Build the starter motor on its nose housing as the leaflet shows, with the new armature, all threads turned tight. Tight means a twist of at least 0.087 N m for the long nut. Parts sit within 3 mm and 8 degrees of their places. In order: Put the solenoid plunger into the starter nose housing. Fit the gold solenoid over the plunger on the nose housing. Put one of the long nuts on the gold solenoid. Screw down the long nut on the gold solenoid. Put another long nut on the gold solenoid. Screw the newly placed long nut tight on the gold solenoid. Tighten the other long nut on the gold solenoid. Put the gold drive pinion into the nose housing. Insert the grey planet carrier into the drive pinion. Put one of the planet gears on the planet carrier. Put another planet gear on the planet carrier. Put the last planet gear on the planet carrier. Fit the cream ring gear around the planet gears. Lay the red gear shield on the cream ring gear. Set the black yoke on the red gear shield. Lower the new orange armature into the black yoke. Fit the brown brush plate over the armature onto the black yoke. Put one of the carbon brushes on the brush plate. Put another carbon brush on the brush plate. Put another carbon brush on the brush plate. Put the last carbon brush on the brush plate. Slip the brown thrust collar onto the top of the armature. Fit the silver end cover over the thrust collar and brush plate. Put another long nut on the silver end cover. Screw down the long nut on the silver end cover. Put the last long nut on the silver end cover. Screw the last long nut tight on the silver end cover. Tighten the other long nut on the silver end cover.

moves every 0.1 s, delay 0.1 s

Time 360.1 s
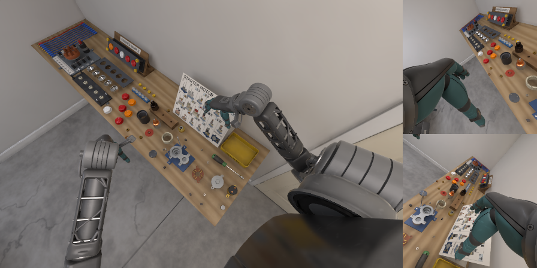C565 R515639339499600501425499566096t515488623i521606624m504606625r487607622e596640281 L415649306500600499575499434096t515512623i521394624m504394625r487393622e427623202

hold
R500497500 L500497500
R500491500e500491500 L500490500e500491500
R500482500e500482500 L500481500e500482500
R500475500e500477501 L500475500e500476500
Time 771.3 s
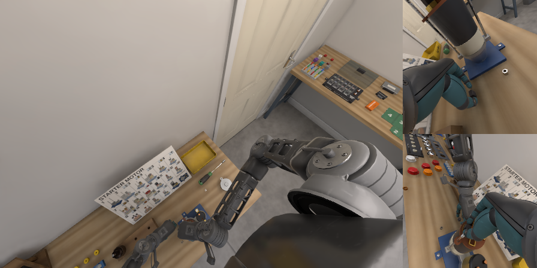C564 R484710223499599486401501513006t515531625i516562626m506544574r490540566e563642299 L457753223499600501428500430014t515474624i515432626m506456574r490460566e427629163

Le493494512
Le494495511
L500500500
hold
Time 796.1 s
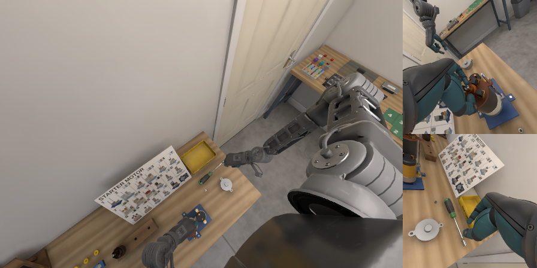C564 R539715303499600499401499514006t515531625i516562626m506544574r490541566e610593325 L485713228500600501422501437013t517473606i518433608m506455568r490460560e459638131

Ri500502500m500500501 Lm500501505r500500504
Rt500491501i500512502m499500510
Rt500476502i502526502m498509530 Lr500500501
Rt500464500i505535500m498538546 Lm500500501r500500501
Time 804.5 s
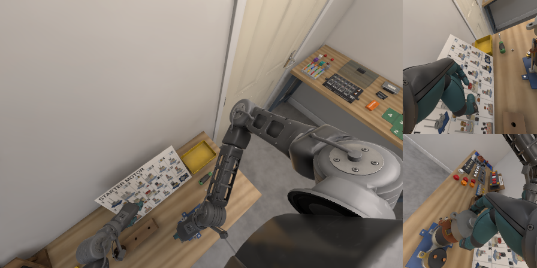C564 R486698230495600506417499444066t514509625i524591628m507589626r490544555e540620321 L428701244500600499464499407013t517473606i518433608m506456574r490460566e447637140

R499516500
hold
R500501500
hold
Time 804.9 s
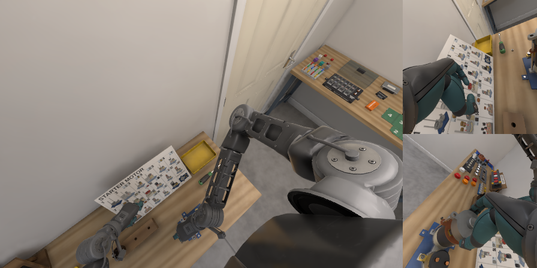C564 R485703229494600506417499444066t515509625i523591627m507589625r490544555e541622320 L428701244500600499464499407013t517473606i518433608m506456574r490460566e447637140

hold
R501500499501500500500
R501501498502501500500
R501502497
R501504499
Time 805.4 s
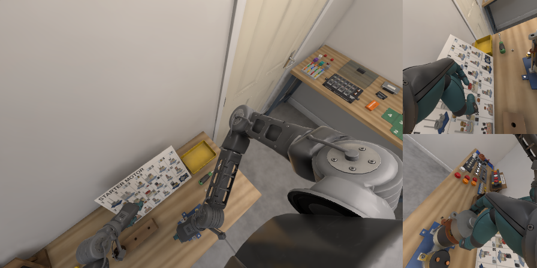C564 R486703229495600507417499444066t515509625i523591627m507589625r490544555e540623318 L428701244500600499464499407013t517473606i518433608m506456574r490460566e447637140

R501506500
R500506500
R500506500
R500505500
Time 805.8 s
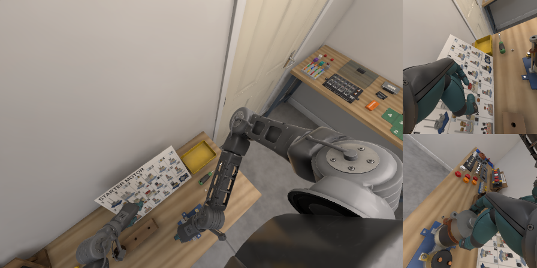C564 R486705229494600507417499444066t515509625i523591627m507589625r490544555e541624318 L428701244500600499464499407013t517473606i518433608m506456574r490460566e447637140

R500506500
R500506500
R500505500t502523497
R500504500
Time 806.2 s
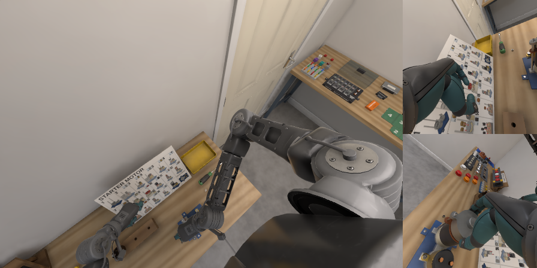C564 R486708229495600507417500445066t515509625i523591627m507589625r490544555e541625317 L428701244500600499464499407013t517473606i518433608m506456574r490460566e447637140

R500503500
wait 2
R500501500t500516498i499498500m500486498
Rt500505500i500499500m500496500
Rt500499500i500501500m500501500
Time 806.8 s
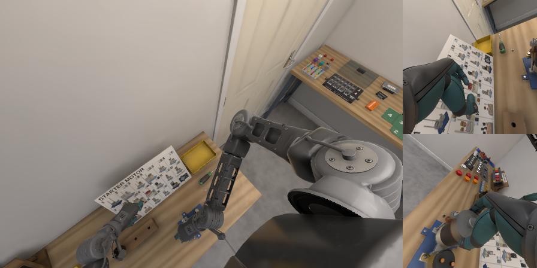C564 R486709229494600507417499444068t516507624i523591627m507590625r490544555e542625316 L428701244500600499464499407013t517473606i518433608m506456574r490460566e447637140

Rt500497500i500503500m500503500
Rt500497500i500505500m500504500
Ri500502500
Rt500494500i500499500m500502500r500499502
Ri500498499r500498506
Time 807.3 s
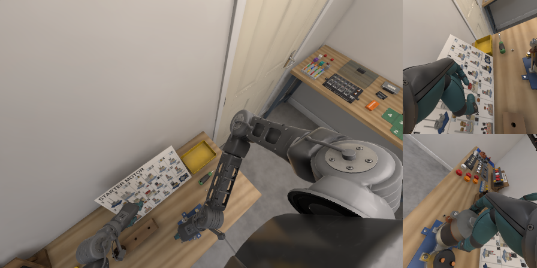C564 R486709229495600507417500445076t516503625i523594627m507593625r490543556e542625316 L428701244500600499464499407013t517473606i518433608m506456574r490460566e447637140

Ri500498499r500497506
Rt499498500i501500499r500498506
Ri501501499r500499505
hold
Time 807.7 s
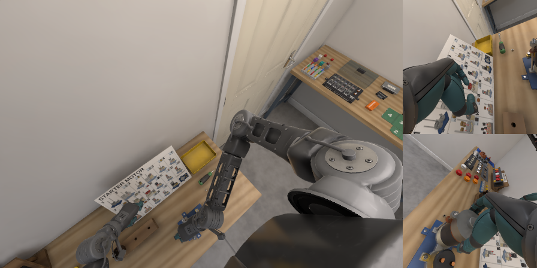C564 R486709229495600507417499445079t515499624i524593626m507594625r490540564e542625316 L428701244500600499464499407013t517473606i518433608m506456574r490460566e447637140

hold
R500491500i500501500r500500501e497495503
R500482500e496492506
R500476501e496490508
